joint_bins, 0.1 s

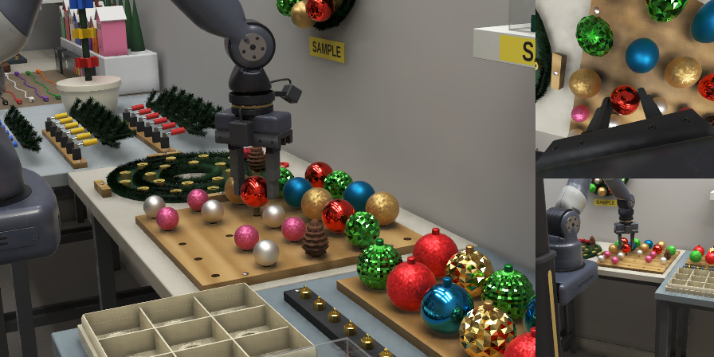R joints 15 40 97 0 43 -52, 466 -107 43, 0 0 -100, 60 -80 0, 49. Torso joints 474. Base. Camera -32 -1342 423, 37 89 -26, 92 -40 -4

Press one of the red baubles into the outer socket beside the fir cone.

125 120 126 128 138 131 106 128 128 128 128
